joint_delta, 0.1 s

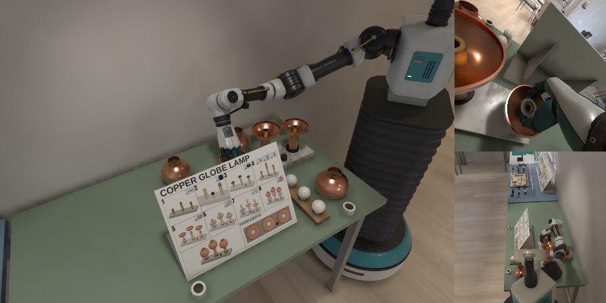R joints 40 52 53 74 -90 -69, 473 -571 114, 0 0 -100, 71 70 0, 35, tips 16 20 124, 24 69 125, 6 70 125, -10 40 61, -21 40 56. Torso joints 340. Base. Camera 1245 -203 857, -69 -35 -64, -42 91 -5

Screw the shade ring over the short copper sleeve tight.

R398539610539599648486t501522494i498486496m500489496r500500498l500500499 B500500500
